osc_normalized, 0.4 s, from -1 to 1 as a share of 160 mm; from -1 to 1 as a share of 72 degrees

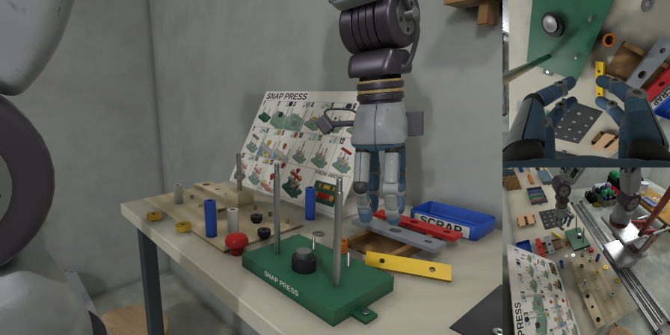R 757 -36 930, 2 -7 -100, 90 43 -1, 29, tips 18 -22 146, 18 22 147, -18 22 147, -18 -23 147. Camera 325 -316 1104, 57 79 -22, 81 -59 -2

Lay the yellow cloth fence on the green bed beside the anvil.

[0.084, -0.314, -0.269, 0.044, 0.018, 0.023, 0.55, 0.000, 0.000, 0.000, 0.000, 0.000, 0.000, 0.000, 0.000, 0.000, 0.000, 0.000, 0.000]
